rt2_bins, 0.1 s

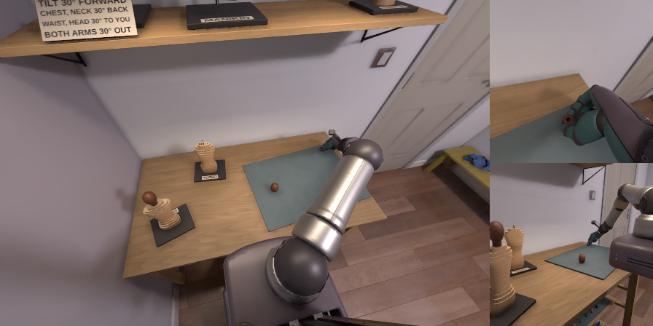R 633 -465 24, 30 34 -89, 75 -66 0, 8, tips 16 30 124, 16 62 126, 6 44 70, -10 40 62, -21 39 56. Base. Camera 16 135 806, 61 -13 -79, -21 -98 0

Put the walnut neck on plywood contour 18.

0 128 128 132 128 128 128 255 128 128 128 128 128 128 128 128 127 128 128 128 128 128 128 128 128 128
